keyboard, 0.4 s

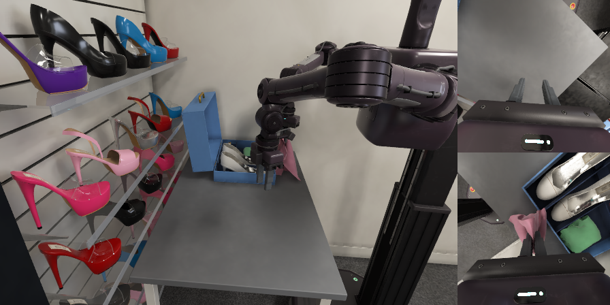R 265 446 1123, -1 100 -1, -80 0 59, 5. L 119 426 706, 0 100 0, 43 0 -90, 36. Base. Camera 629, 1 42 91, 100 -2 0

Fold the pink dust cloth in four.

R> d29 f11 w67 q13 l1 x1 L> w1
